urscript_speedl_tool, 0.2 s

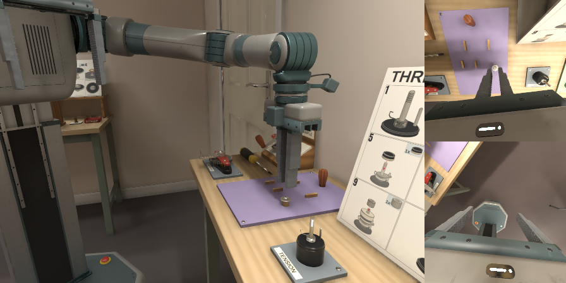R -272 3 477, 0 100 0, -65 0 -76, 128. L 152 227 508, 0 100 0, 32 1 -95, 19. Base. Camera 289, -1 26 97, 100 4 0

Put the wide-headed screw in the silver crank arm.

speedl(in_tool([0.000, 0.000, 0.000, 0.00, 0.00, 0.00]), a=5) # right
rq_move(0) # right
speedl(in_tool([0.001, 0.001, 0.049, 0.00, 0.00, 0.00]), a=5) # left
rq_move(218) # left
set_base([0.000, 0.000, 0.00])
